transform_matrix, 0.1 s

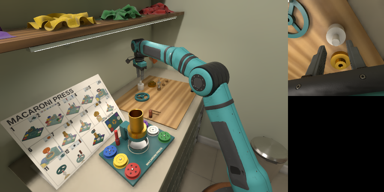R 832 -464 111, 0 0 -100, 88 -47 0, 40. Camera 337 404 559, 41 -75 -52, -89 -46 -4
matrix: 0.474 0.881 -0.002 0.832 0.881 -0.474 -0.002 -0.464 -0.002 -0.001 -1.000 0.111; gripper: 0.040

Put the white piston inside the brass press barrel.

matrix: 0.474 0.881 -0.002 0.832 0.881 -0.474 -0.001 -0.463 -0.002 -0.002 -1.000 0.105
